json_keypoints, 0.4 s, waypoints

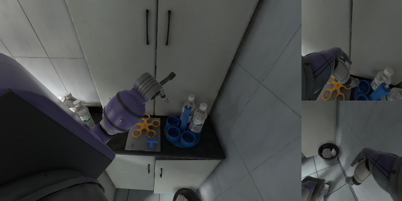R 116 -227 605, -14 25 -96, 95 -24 -20, 25, tips 15 19 125, 15 75 126, 7 44 74, -10 40 66. L 457 307 1084, 52 -24 -82, -41 -91 0, 36, tips 15 -12 124, 15 -82 126, 6 -44 74, -10 -40 66. Base. Head 40 40. Camera 66 55 1445, 59 49 -64, 64 -77 0
{"right": {"points": [132.5, -256.4, 720.2, 94.5, -221.4, 609.5, 137.3, -232.5, 600.5], "thumb": [14.8, 19.2, 124.5], "index": [15.1, 74.7, 125.6], "middle": [6.5, 43.9, 73.7], "ring": [-10.4, 40.0, 66.3]}, "left": {"points": [394.2, 335.7, 1181.9, 445.4, 281.8, 1083.6, 468.4, 333.2, 1083.5], "thumb": [15.4, -11.6, 124.1], "index": [15.1, -82.2, 125.6], "middle": [6.3, -43.6, 74.4], "ring": [-9.8, -40.5, 65.8]}, "base": [0.0, 0.0, 0.000], "head": [0.698, 0.700]}

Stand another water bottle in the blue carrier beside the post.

{"right": {"thumb": [15.0, 19.5, 124.7], "index": [15.0, 74.6, 125.6], "middle": [6.5, 44.0, 73.9], "ring": [-10.4, 40.0, 65.5]}, "left": {"points": [303.1, 430.5, 1178.6, 366.9, 394.0, 1079.6, 373.9, 450.3, 1079.6], "thumb": [15.4, -11.7, 124.1], "index": [15.1, -82.4, 125.6], "middle": [6.3, -43.8, 73.7], "ring": [-9.8, -40.5, 65.9]}, "base": [-0.2, 0.0, 0.000]}
